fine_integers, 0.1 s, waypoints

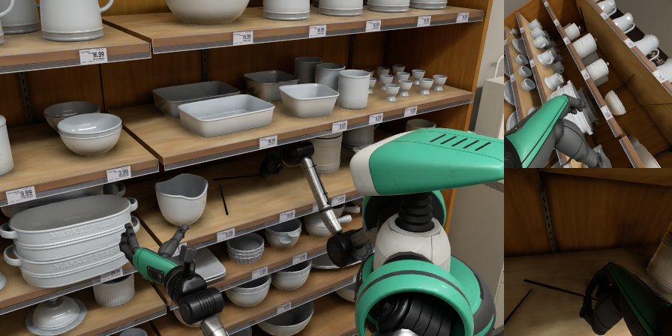R 469 -606 30, 57 7 -82, 25 -96 10, 0, tips 18 36 106, 19 52 108, 7 44 67, -10 41 60, -21 41 54. L 542 97 212, 25 -95 17, -97 -25 2, 96, tips 15 12 123, 21 -106 124, 4 -106 125, -13 -107 122, -28 -104 102. Camera 146 952 760, 20 -89 -40, -97 -22 1
46918,-60552,3028,29525,4257,9389,0,1781,3646,10599,1908,5177,10792,671,4407,6699,-979,4115,5978,-2144,4058,5396,54216,9742,21167,12575,-9492,14664,9600,1503,1195,12310,2112,-10563,12425,396,-10617,12531,-1257,-10692,12153,-2815,-10438,10222

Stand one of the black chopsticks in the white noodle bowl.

47903,-60480,4288,28770,5546,10053,97,1820,3895,10457,1942,4925,10614,668,4410,6683,-1001,4039,6046,-2061,3959,5515,54207,9742,21191,12574,-9496,14670,9600,1502,1195,12310,2112,-10563,12425,396,-10616,12531,-1257,-10692,12153,-2815,-10437,10222
